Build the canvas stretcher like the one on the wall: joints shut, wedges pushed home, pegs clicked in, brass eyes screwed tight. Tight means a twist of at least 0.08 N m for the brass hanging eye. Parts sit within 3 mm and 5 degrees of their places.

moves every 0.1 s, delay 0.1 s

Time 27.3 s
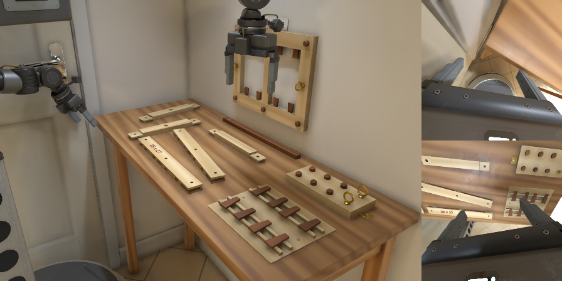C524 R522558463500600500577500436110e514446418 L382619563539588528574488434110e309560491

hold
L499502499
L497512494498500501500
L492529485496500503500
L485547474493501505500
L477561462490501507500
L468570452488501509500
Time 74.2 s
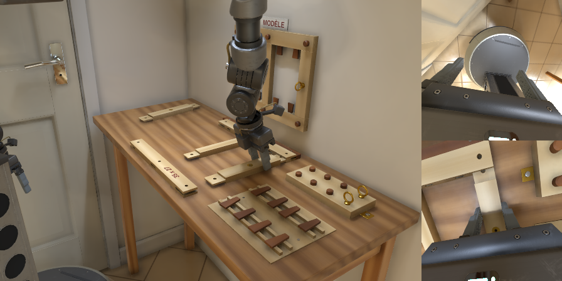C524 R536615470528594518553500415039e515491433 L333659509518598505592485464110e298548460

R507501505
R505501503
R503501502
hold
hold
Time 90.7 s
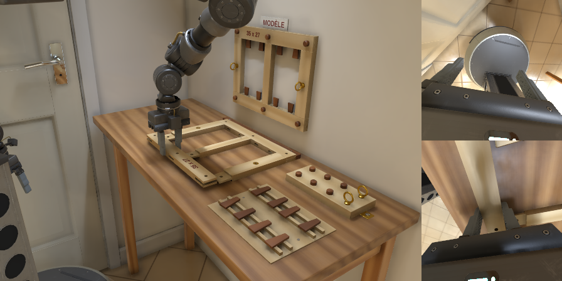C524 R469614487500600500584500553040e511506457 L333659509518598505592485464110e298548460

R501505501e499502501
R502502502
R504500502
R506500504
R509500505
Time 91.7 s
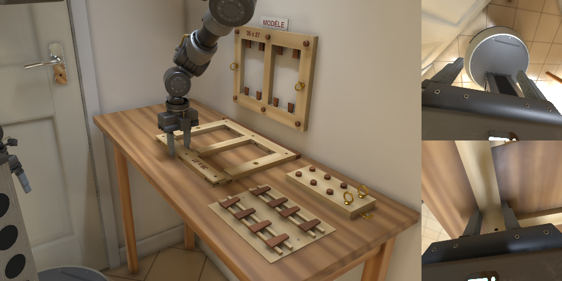C524 R476616491500600500585500553040e512504459 L333659509518598505592485464110e298548460

R509500505
R506500504
R504500502
hold
hold
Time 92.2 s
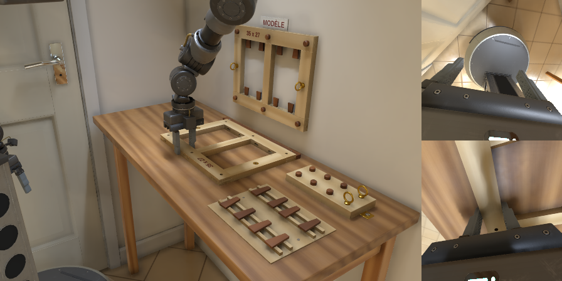C524 R479616493500600500585500553040e512504459 L333659509518598505592485464110e298548460

R501500500501500500513
R500500500501500500516
hold
hold
hold
hold
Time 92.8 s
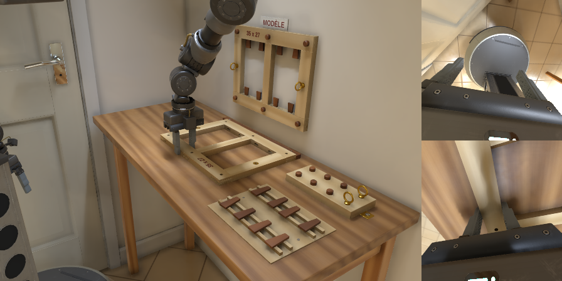C524 R479616493500600501585500553045e512504459 L333659508518598505592485464110e298548460

hold
R500498500
R500490500
R500480501500501500473
R501470504500508500500
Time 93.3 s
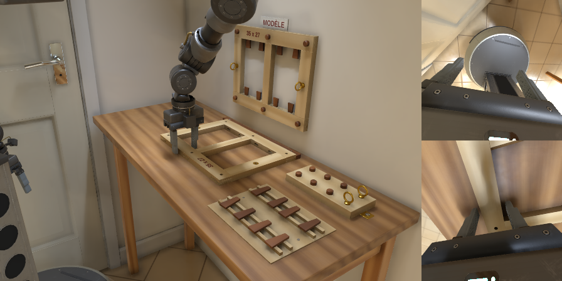C524 R479612493500600501585500553056e513502458 L333659509518598505592485464110e298548460

R503462509500517500500
R507454516499530500500e509477505
R509450521499540500500e509475509
R510450523499544500500
R509454521499542500500
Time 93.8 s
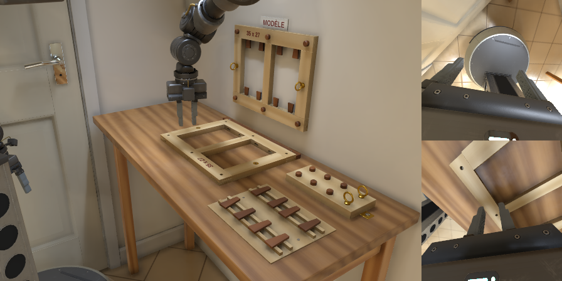C524 R482591500500600501600500506029e517491459 L333659509518598505592485464110e298548460

R508461518499535500500
R506470514500528500500
R504479510500520500500
R502486507500513500500
R501493504499506500500
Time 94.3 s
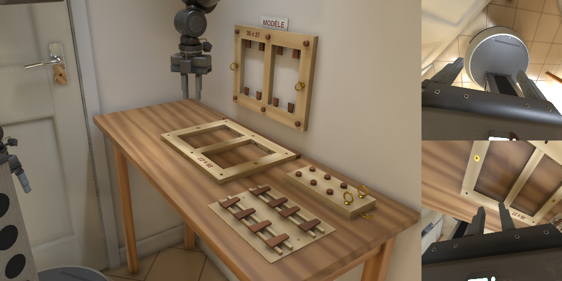C524 R485577507500600501593500464029e519486462 L333659509518598505592485464110e298548460

hold
hold
R500500500
hold
B496500500
B485500500
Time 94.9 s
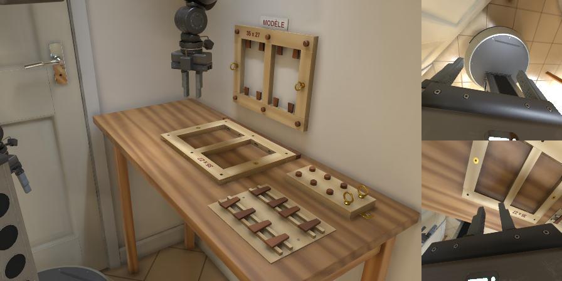C524 R485576507500600500593500462029e518486462 L333659508518598505592485464110e298548459

B470500501
B455500502
B446500503
B441500503
B442499503
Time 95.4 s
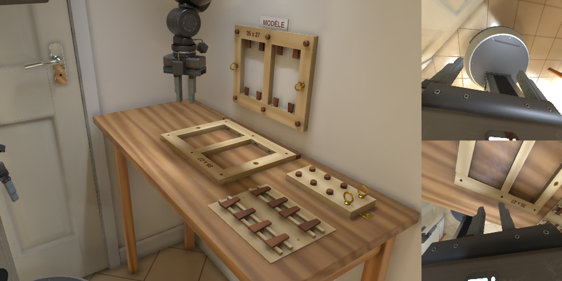C524 R478576488500600500592500462029e510486441 L326659490517598505592485464110e290548438

B450499503
B462500501
B478500498
B491500496
B496500488
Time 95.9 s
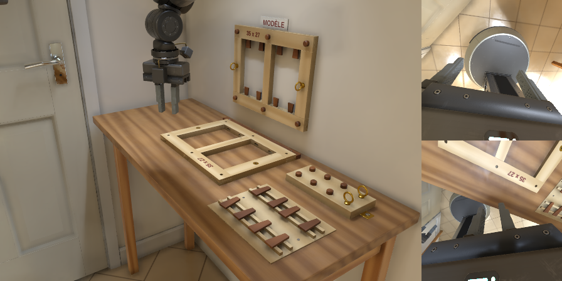C524 R470576470500600500593500463029e504486426 L318659471518598505592485465110e284548422

B494500473
R501500499500501500500 B490500458
B486500446
L500499497 B482501435
R499499498 B480501427
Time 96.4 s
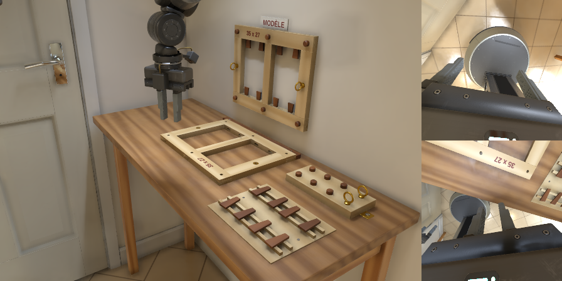C524 R474576450500600500587500450029e501485396 L323659470518598503587485453110e282548426

B479501424
R500500501 B479501424
R500500500 B479501423
B480501426
B481501433
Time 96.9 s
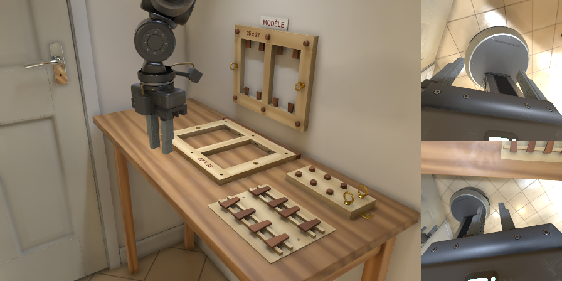C524 R471576405500600500570500429029e482485346 L331659465518598498571485432110e280548434

B484501443
R500500502 B488500455
R500500503 B492500469
R501500503 B496500484
R501500503 L500500501 B501500495
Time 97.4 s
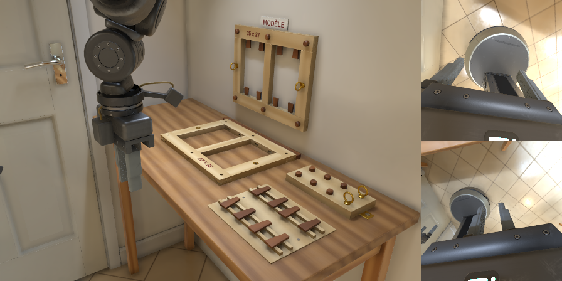C524 R463576378500600500557500418029e467485322 L335659461517598495559485421110e280548438

B511500501
B523500503
R502501502 B536500503
L502501502 B546500504
B555500505
